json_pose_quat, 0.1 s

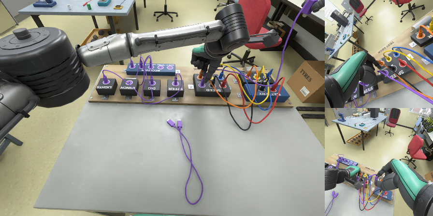R 508 -303 312, 0 46 -89, 100 0 -1, 1, tips 14 36 125, 16 60 127, 7 45 65, -10 42 58, -22 41 53. L 566 -147 85, 0 2 -100, -100 0 0, 9, tips 15 -29 124, 15 -64 125, 6 -44 74, -10 -40 66, -21 -39 60. Base. Head 0 40. Camera 162 0 399, 64 0 -77, 0 -100 0
{"right": {"position": [0.508, -0.303, 0.312], "rotation": [0.170, -0.689, -0.685, -0.166], "gripper": 0.001, "thumb": [0.014, 0.036, 0.125], "index": [0.016, 0.060, 0.127], "middle": [0.007, 0.045, 0.065], "ring": [-0.010, 0.042, 0.058], "little": [-0.022, 0.041, 0.053]}, "left": {"position": [0.566, -0.147, 0.085], "rotation": [0.006, -0.706, 0.708, 0.005], "gripper": 0.009, "thumb": [0.015, -0.029, 0.124], "index": [0.015, -0.064, 0.125], "middle": [0.006, -0.044, 0.074], "ring": [-0.010, -0.040, 0.066], "little": [-0.021, -0.039, 0.060]}, "base": [0.000, 0.000, 0.000], "head": [0.000, 0.697]}

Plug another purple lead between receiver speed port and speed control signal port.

{"right": {"gripper": 0.000, "thumb": [0.015, 0.046, 0.122], "index": [0.017, 0.050, 0.124], "little": [-0.021, 0.041, 0.052]}, "left": {"position": [0.566, -0.146, 0.084], "gripper": 0.008, "thumb": [0.015, -0.032, 0.124], "index": [0.015, -0.061, 0.125]}, "head": [0.003, 0.695]}
